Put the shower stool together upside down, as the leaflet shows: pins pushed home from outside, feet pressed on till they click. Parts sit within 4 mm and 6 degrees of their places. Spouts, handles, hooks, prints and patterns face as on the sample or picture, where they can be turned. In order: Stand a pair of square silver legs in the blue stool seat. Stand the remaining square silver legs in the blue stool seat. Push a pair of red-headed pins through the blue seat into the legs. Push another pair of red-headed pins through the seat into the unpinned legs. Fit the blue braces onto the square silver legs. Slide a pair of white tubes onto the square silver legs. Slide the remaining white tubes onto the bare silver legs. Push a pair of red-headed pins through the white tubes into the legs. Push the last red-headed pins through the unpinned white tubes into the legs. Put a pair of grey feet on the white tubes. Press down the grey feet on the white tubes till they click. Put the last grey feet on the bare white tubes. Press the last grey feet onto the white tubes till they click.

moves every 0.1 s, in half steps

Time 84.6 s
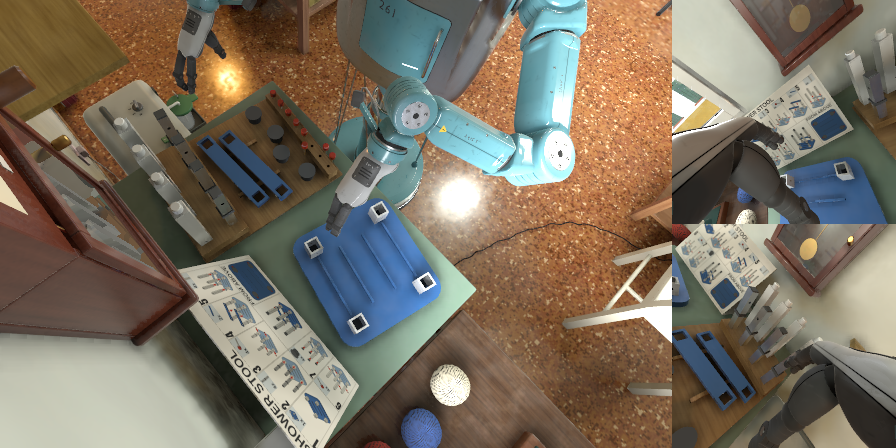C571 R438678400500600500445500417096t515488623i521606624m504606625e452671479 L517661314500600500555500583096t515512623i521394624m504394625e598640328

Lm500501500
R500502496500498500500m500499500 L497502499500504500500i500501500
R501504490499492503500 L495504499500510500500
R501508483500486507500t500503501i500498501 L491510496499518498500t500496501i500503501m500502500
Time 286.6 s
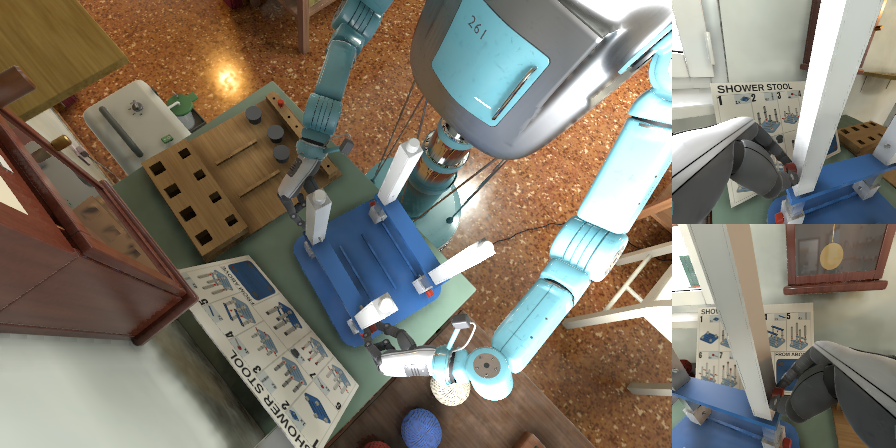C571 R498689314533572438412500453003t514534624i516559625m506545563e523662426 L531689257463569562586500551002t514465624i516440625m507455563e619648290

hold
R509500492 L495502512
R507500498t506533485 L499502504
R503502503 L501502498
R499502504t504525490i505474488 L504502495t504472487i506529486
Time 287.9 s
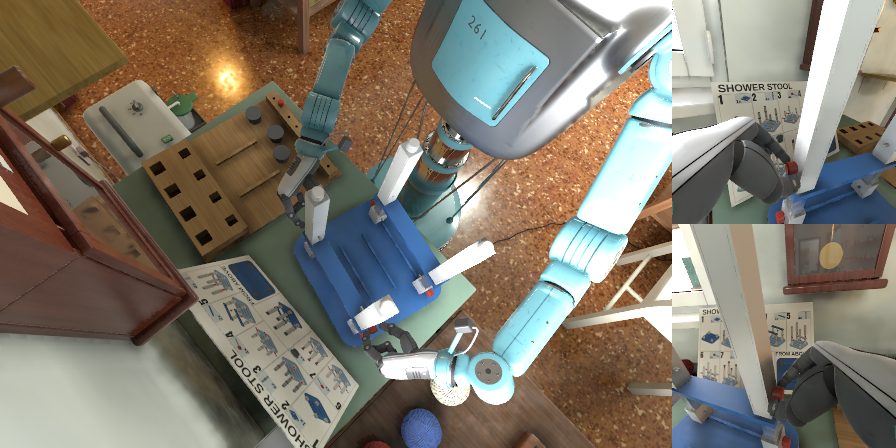C571 R498690315534571438412500452012t514528624i515566625m506545565e522662427 L532689257464569563587500550012t514472623i515434625m507455564e618647289

Ri500502500m500499504 Lt501502501i500499501
R499496502m500498505 L501498498
R495486512m500499504 L508488488m499500502
R489474522502498501500 L514474478497500500500m499500502
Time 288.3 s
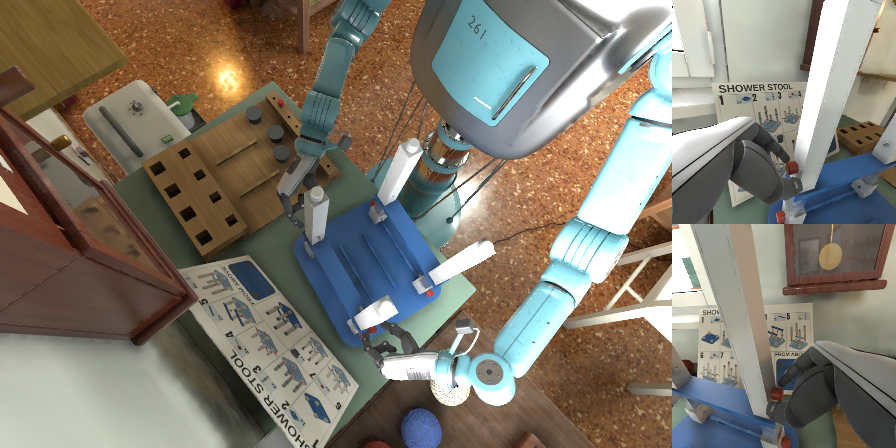C571 R497688316534571438412500452014t514526624i515568625m506543571e522662428 L532689256464569563587500550015t515474624i515432626m507456570e619647289

R488474526505494510500i500499500m500500502 L521466476489506501500m500500502
R490480523509488521500m500501502 L523464483477512502500m500500502
R497492521511484528500 L529458494469516502500m500500502
R501500520512482532500 L537452506466518502500m500500502
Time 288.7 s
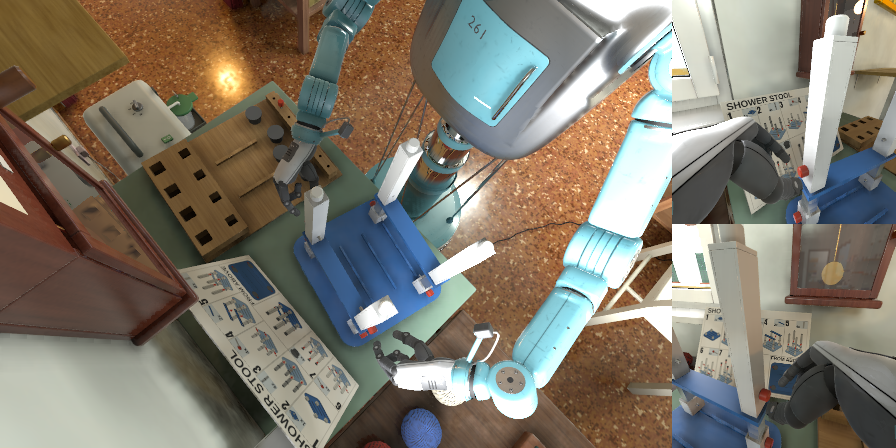C571 R495685321529578444417492446015t514526624i515568625m506544574e518660433 L537681252467577555590507543015t515474624i515432626m506456572e624645286

R506510521512480532500 L542446518466520502500m500500502
R507516519514480530500t501499500i500501500e481488518 L543444529466520500500m500500502
R508522518514482530500e485490514 L538442541467520498500
R510524516514482530500 L535442549467520498500
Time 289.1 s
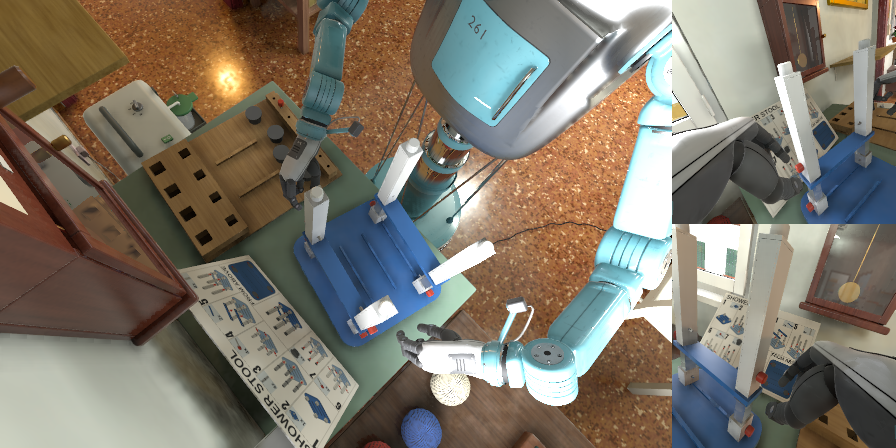C571 R496688326517588455428480433016t515525624i515568625m506544574e514658436 L546670257474589538595516527014t515474624i515432626m506457574e638645285

R511526515515482529500 L525446556467522498500
R511526515513482527500 L517450563467522498500t500501500i500499500
R509526513513484527500 L505454568469522497500
R509526513513484527500 L494460571469520497500
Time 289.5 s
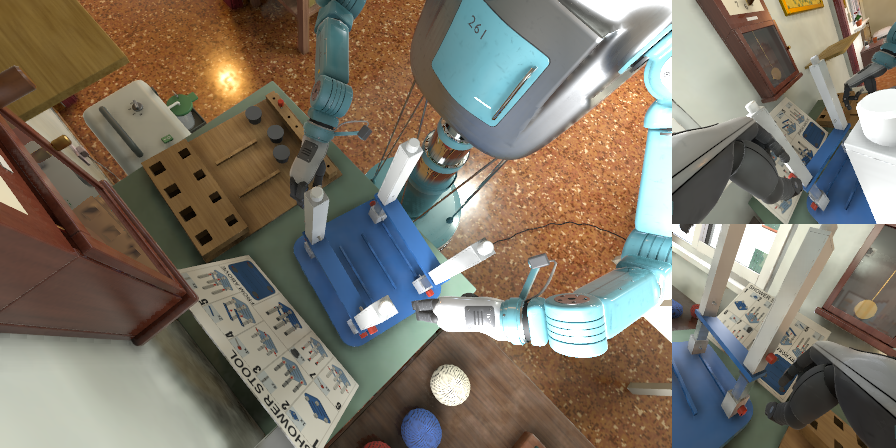C571 R498694329503594466442473423016t515525624i515568625m506544574e514657438 L551660269480596519598519508015t515475624i516432626m506457574e647642284

R506522511512484526500 L482468569470520498500
R505518510510486522500 L472476566474518496500
R503512505510490516500 L471486552480514496500
R502506504506492511500 L477492536486510498500
